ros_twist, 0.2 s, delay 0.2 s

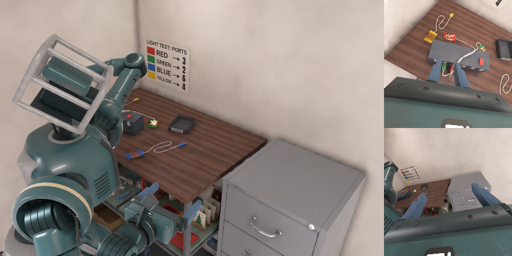R 346 -204 304, 49 87 -7, 87 -49 -2, 110. L -84 607 187, 27 66 -69, 92 -39 -1, 30. Base. Camera 372 -826 842, 1 87 -49, 100 0 3

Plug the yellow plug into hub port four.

right_twist: {linear: {x: 0.000, y: 0.000, z: 0.000}, angular: {x: 0.00, y: 0.00, z: 0.00}}
right_gripper: {position: 0.110}
left_twist: {linear: {x: 0.000, y: 0.000, z: 0.000}, angular: {x: 0.00, y: 0.00, z: 0.00}}
left_gripper: {position: 0.030}
cmd_vel: {linear: {x: -0.104, y: 0.119}, angular: {z: -0.02}}
